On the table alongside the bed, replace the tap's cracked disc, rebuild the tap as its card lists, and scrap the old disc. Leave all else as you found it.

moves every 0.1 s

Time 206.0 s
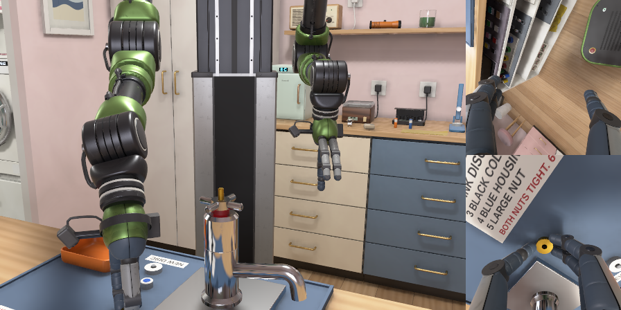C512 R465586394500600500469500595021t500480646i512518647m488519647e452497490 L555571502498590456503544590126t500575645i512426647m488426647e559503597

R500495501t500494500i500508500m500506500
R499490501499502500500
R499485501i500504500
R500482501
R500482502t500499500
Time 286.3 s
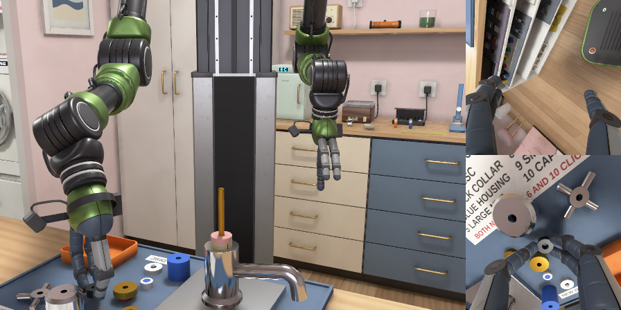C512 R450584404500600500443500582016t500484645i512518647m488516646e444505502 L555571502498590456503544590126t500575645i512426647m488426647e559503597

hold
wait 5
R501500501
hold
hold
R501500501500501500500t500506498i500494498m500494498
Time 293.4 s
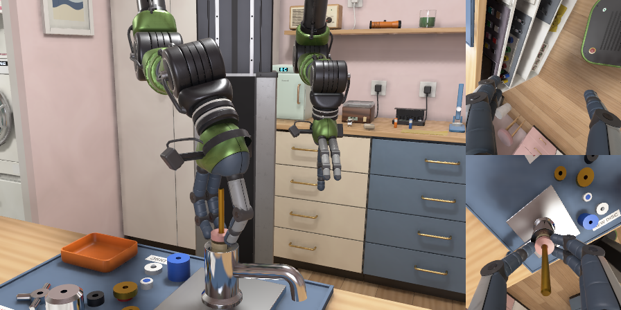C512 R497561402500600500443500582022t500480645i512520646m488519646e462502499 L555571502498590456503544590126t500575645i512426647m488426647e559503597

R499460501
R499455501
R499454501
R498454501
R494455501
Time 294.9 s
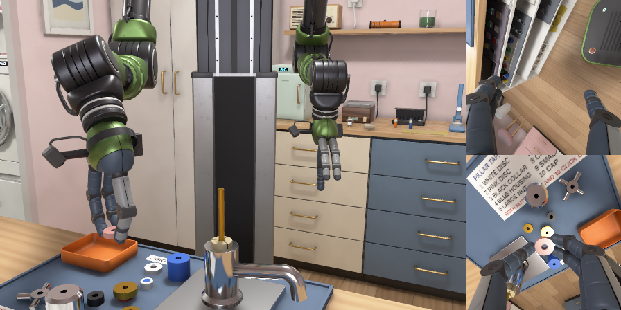C512 R457562403500600500443500582022t500480645i512520646m488519646e447507504 L555571502498590456503544590126t500575645i512426647m488426647e559503597

R474526503
R486513502
hold
hold
hold
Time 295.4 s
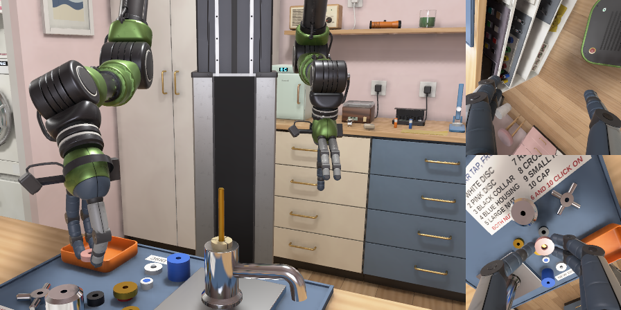C512 R450569404500600500443500582022t500480645i512520646m488519646e444507505 L555571502498590456503544590126t500575645i512426647m488426647e559503597

hold
hold
R501499500
hold
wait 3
R501509501
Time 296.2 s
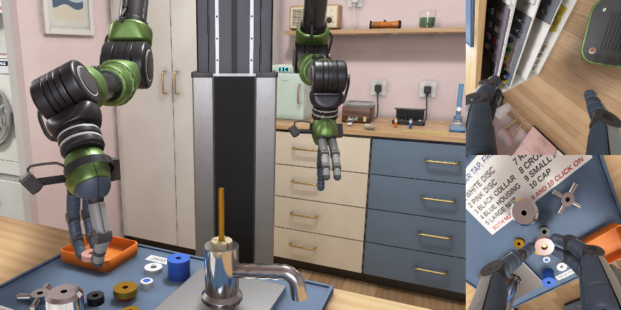C512 R450569404500600500443500582022t500480645i512520646m488519646e444507505 L555571502498590456503544590126t500575645i512426647m488426647e559503597

R501519500
R501530500
R500535500
R500532501
R500524501
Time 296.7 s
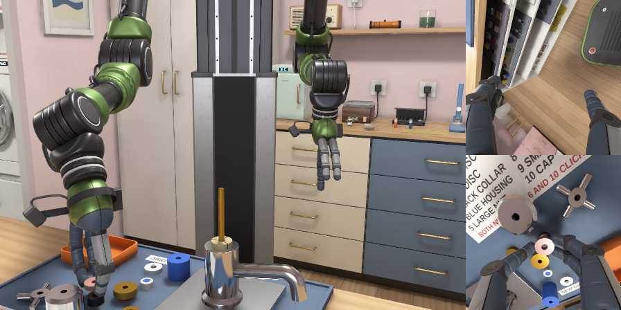C512 R451582403500600500443500582022t500480645i512520646m488519646e444505502 L555571502498590456503544590126t500575645i512426647m488426647e559503597

R500513501
hold
hold
hold
R500499501500501500500t500505499i500495499m500495499
R500499501500502500500t500502500i500498500m500498500
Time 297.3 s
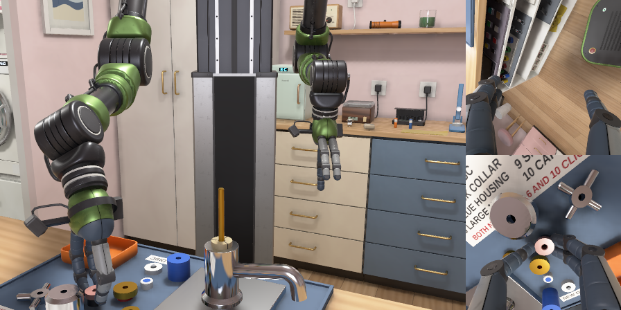C512 R451584404500600500443500582022t500480645i512520646m488519646e444505501 L555571502498590456503544590126t500575645i512426647m488426647e559503597

R500499501500503500500t500499500i500501500m500501500
R500499501500504500500t500498500i500502500m500502500
R500498501500504500500t500497500i500503500m500504500
R500496501500504500500t500496500i500504500m500505500
R500490501t500494500i500506500m500506500
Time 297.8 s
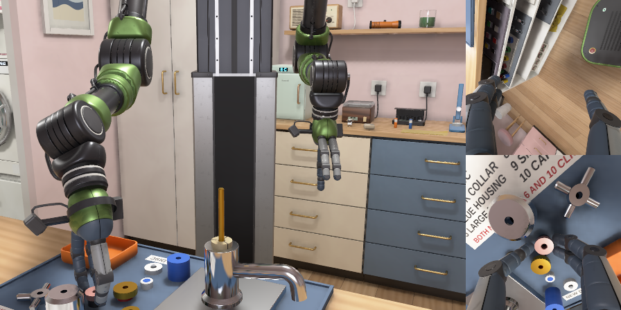C512 R451584404500600500447500585029t500476645i512523647m488523647e445505502 L555571502498590456503544590126t500575645i512426647m488426647e559503597

R500485501m500505500
R500481501
R500482501t500498500
R500487501
hold
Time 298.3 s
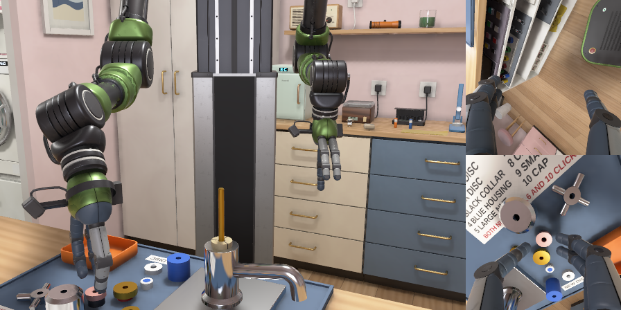C512 R451578404500600500448500586039t500471645i512528647m488528647e445506504 L555571502498590456503544590126t500575645i512426647m488426647e559503597

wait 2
Ri500501500m500501500
Rt500493502i500507502m500507502
Rt500478504i500522504m500522504
Rt500466503i500532502m500531502
Rt500462498i500538498m500538498
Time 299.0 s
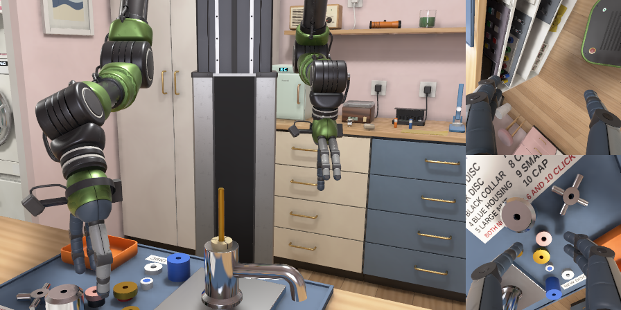C512 R451577404500600500448500586078t500451650i512547651m488547651e445506504 L555571502498590456503544590126t500575645i512426647m488426647e559503597

Ri500527496
hold
Rm500506498
Rm500502499
R501497501t500503500i500497500m500497500
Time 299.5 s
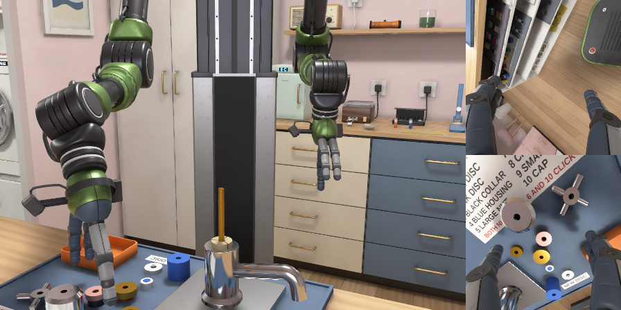C512 R451577404500600500448500586126t500426646i512573647m488573647e445506504 L555571502498590456503544590126t500575645i512426647m488426647e559503597

R508490501500497500500t500511500i500489500m500488500
R517480500500493500500t500511500i500489500
R530466500499488499500t500510499i500490499m500490499
R540455499499484499500t500510499i500490499m500490499
R548446499499481499500t500511500i500489500m500489500
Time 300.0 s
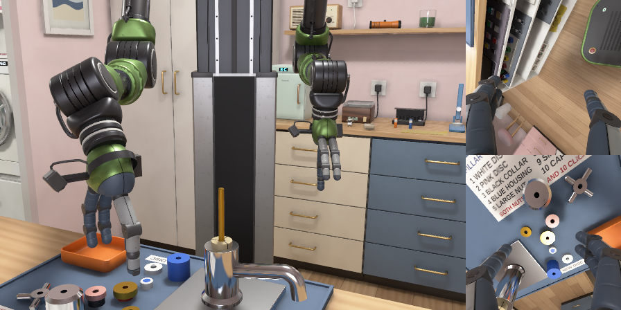C512 R459568403501600499439501579101t500440646i512558647m488558647e447506504 L555571502498590456503544590126t500575645i512426647m488426647e559503597

R552442499499479499500t500512500i500488500m500488500
R555441499499479499500t500512499i500488498m500488498
R557443499500478499500t500511495i500488494m500488494
R559453499500479499500t500512489i500488488m500487488
R559464499500480498500t500513485i500488486m500488486
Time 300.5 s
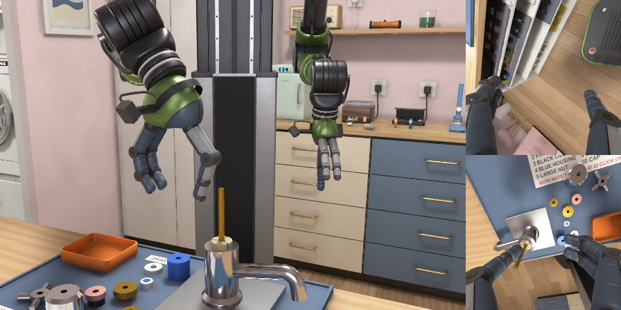C512 R481545402502600498418502558063t500459641i512539641m488538641e454502498 L555571502498590456503544590126t500575645i512426647m488426647e559503597

R552479500500483499500t500512489i500489490m500489490
R540489500500487499500t500511494i500491495m500491495
R524496500t500500499i500500499m500500499
R511498501t500504499i500496499m500497499
Rt500503498i500498499
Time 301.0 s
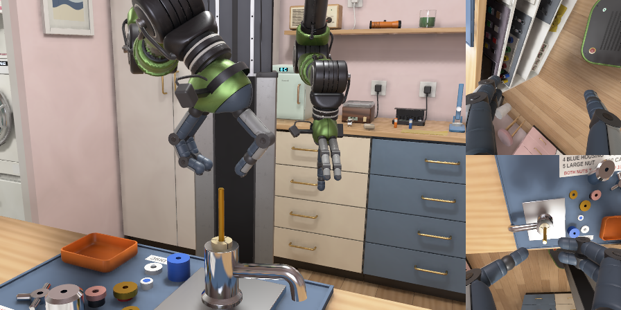C512 R497540402503600499410503543039t500471630i512527631m488528631e460498493 L555571502498590456503544590126t500575645i512426647m488426647e559503597

Rt500504499
Rt500502499
Rt500500501m500500501
Ri500499500m500499500
hold
R499500501
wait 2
R499511501
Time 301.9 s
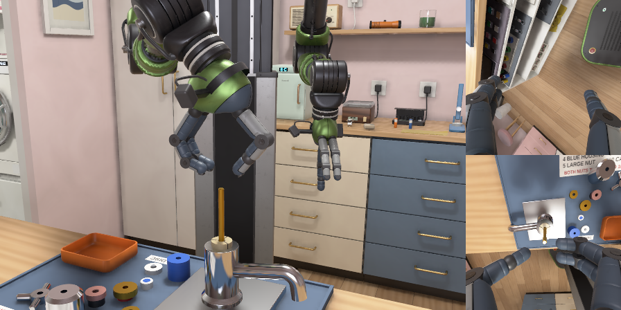C512 R497540402503600499410503543035t500473630i512525630m488525630e460498493 L555571502498590456503544590126t500575645i512426647m488426647e559503597

R499523501
R499539501
R500547501
R500551501
R500549502
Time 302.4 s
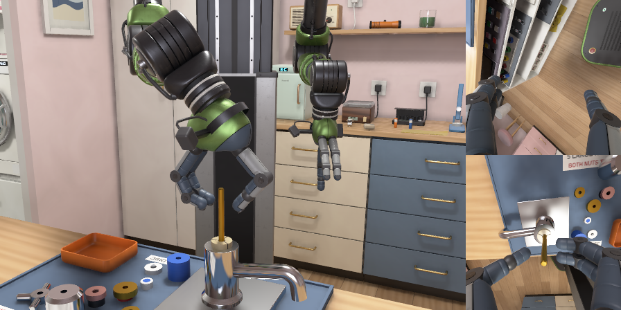C512 R497555402503600499410503543035t500473630i512525630m488525630e460499494 L555571502498590456503544590126t500575645i512426647m488426647e559503597

R499540502
R499529502
R499516501
hold
hold
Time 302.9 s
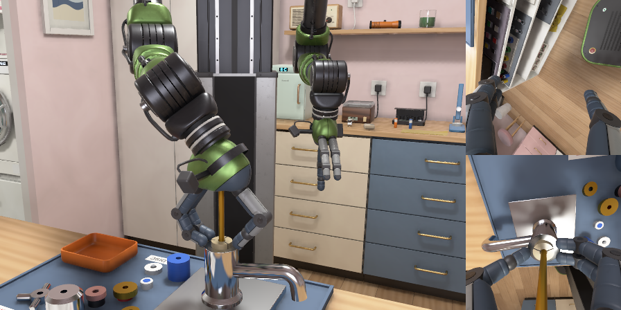C512 R497567402503600499410503543034t500473630i512525630m488525630e460498493 L555571502498590456503544590126t500575645i512426647m488426647e559503597

Ri500500501
hold
Rm500501501
Rt500506500i500496501m500496501
hold
Rt500506500i500496501m500496501
Rt500500499i500495500m500495500
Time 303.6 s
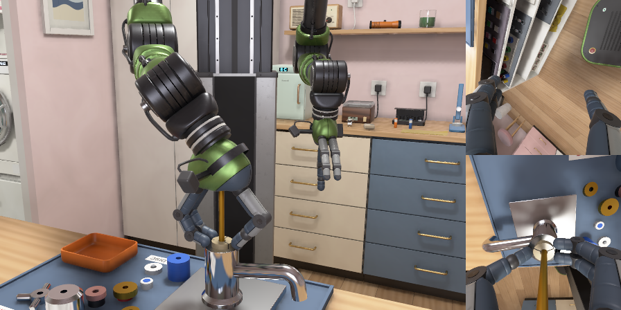C512 R497566401503600499410503543028t500476631i512521630m488521630e460498493 L555571502498590456503544590126t500575645i512426647m488426647e559503597

Ri500495500m500495500
Ri500495500m500501500
Ri500495500m500501500
Rt500502499i500501500m500499500
Rt500505498i500500499m500497500
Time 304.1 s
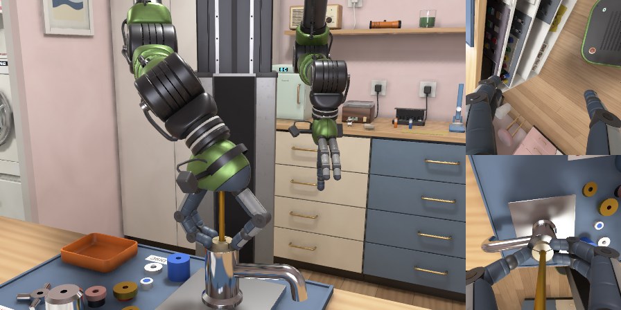C512 R497567402503600499410503543026t500475630i512517630m488519630e460498493 L555571502498590456503544590126t500575645i512426647m488426647e559503597

Rt500507497i500499499m500496499
hold
Ri500497499
hold
hold
hold
R500499502
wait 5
R499499501
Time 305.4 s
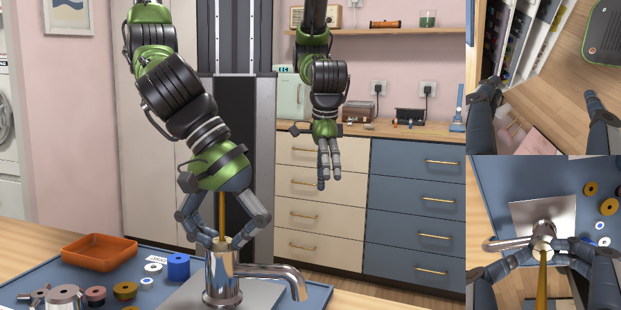C512 R497567402503600499410503543026t500475630i512517630m488518630e460498493 L555571502498590456503544590126t500575645i512426647m488426647e559503597

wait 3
R500498500
hold
hold
R499497501
hold
R499496501
R500496501i500497499m500496499
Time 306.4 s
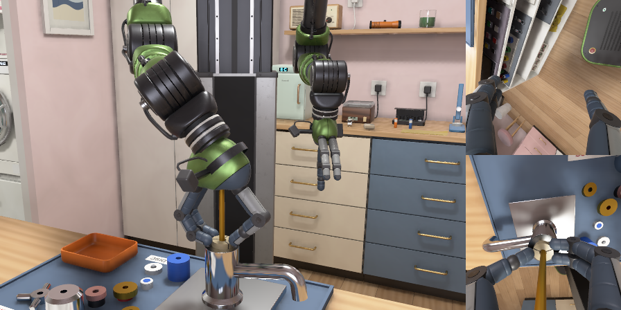C512 R497566402503600499410503543021t500479628i512517630m488518630e460498493 L555571502498590456503544590126t500575645i512426647m488426647e559503597

R500493501t500501500i500498499m500497499
R500490501i500499500
R500487501i500499500
R500484501t500501500i500498500m500497499
R500476501t500503499i500497499m500497499
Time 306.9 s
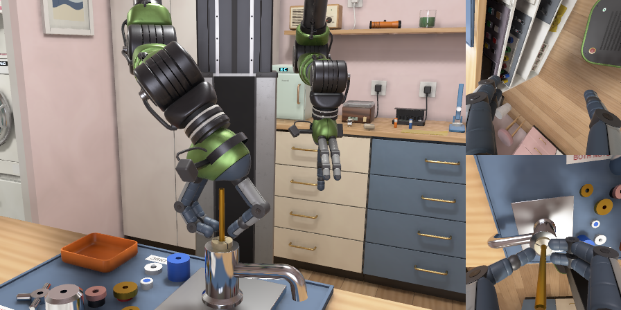C512 R497562401503600499410503543018t500480628i512515630m488516630e460499494 L555571502498590456503544590126t500575645i512426647m488426647e559503597

R500478501t500499502i500500501m500500501
Rt500503502i500496501m500496501
hold
Rt500505500i500496500m500495500
Rt500505500i500495500m500495500
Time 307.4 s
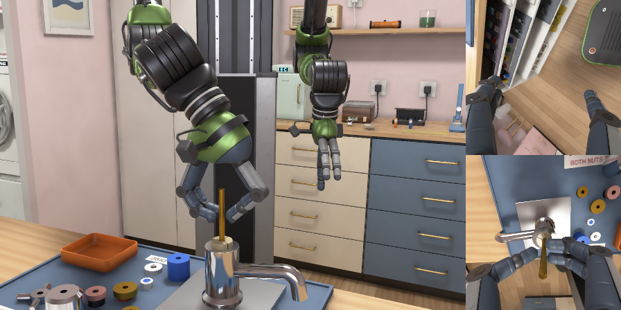C512 R497557401503600499410503543010t500484630i512511630m488512630e460499494 L555571502498590456503544590126t500575645i512426647m488426647e559503597

Rt500505500i500495500m500495500
Rt500505500i500495500m500495500
Rt500505500i500496500m500495500
R499500501t500495500i500509500m500508500
R499502501t500483499i500518500m500518499
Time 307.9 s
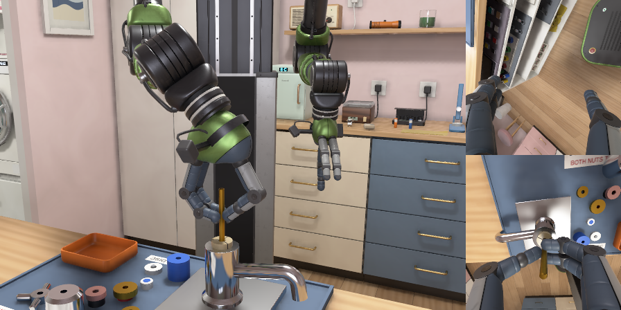C512 R497557401503600499410503543000t500490630i512505631m488506631e460499494 L555571502498590456503544590126t500575645i512426647m488426647e559503597

R499504502t500480499i500518500m500522499
R500506502t500488499i500512500m500513500
R500506502t500497500
R501506501t500502500m500500501
R500506501
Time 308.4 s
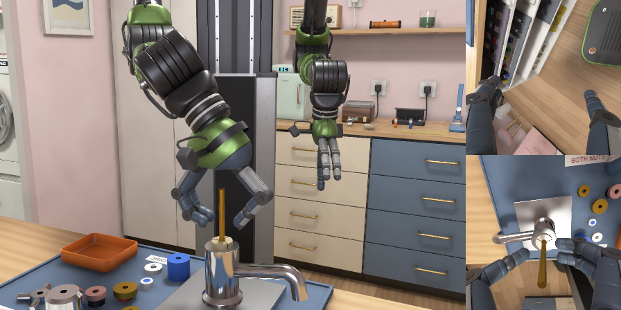C512 R497559402503600499410503543035t500473629i512524631m488526630e460499494 L555571502498590456503544590126t500575645i512426647m488426647e559503597

R500506501m500499500
R500507501
R500510501
R500512501
R499514502
